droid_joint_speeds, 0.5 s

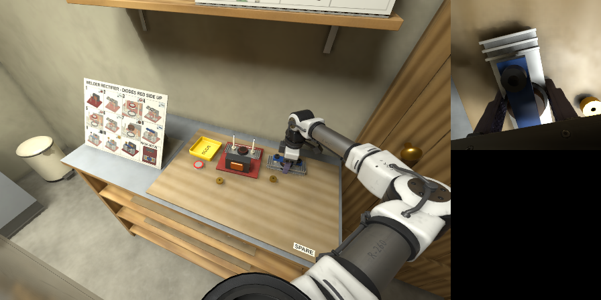R joints 42 92 -101 84 -86 79 -54, 819 1 862, 0 0 -100, -99 -10 0, 52. Torso joints 659. Base. Head 23 44. Camera 245 31 1454, 66 27 -70, 38 -92 0

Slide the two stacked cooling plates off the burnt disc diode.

[0.01, 0.05, 0.04, 0.01, 0.05, 0.04, -0.01, 0.39, 0.000, 0.000, 0.000, 0.000, 0.00, 0.00]
